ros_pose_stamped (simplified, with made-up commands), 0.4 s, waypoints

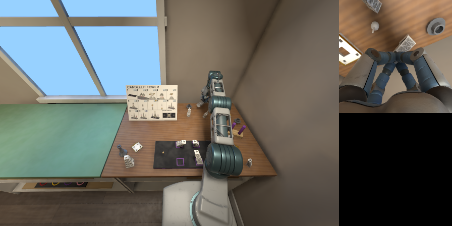R 807 -152 125, 21 -3 -98, 94 30 19, 2, tips 0 -9 156, 10 0 156, 0 11 157, -11 0 157. Base. Head 0 45. Camera 21 163 753, 71 0 -71, 0 -100 0
pose: {position: {x: 0.8065, y: -0.1521, z: 0.1251}, orientation: {x: 0.591, y: 0.800, z: 0.048, w: 0.094}}
gripper: {position: 0.0015}
thumb: {thumb_x: 0.0000, thumb_y: -0.0094, thumb_z: 0.1564}
index: {index_x: 0.0100, index_y: 0.0000, index_z: 0.1564}
middle: {middle_x: 0.0000, middle_y: 0.0112, middle_z: 0.1566}
ring: {ring_x: -0.0105, ring_y: 0.0000, ring_z: 0.1571}
base: {forward: 0.0000, left: 0.0000, turn_left: 0.000}
head: {pan: 0.001, tilt: 0.788}

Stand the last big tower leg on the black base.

pose: {position: {x: 0.7906, y: -0.1446, z: 0.1576}, orientation: {x: 0.562, y: 0.821, z: 0.043, w: 0.091}}
gripper: {position: 0.0000}
thumb: {thumb_x: 0.0000, thumb_y: 0.0243, thumb_z: 0.1287}
index: {index_x: -0.0357, index_y: 0.0000, index_z: 0.1096}
middle: {middle_x: 0.0000, middle_y: -0.0357, middle_z: 0.1107}
ring: {ring_x: 0.0373, ring_y: 0.0000, ring_z: 0.1087}
base: {forward: 0.0001, left: 0.0000, turn_left: 0.000}
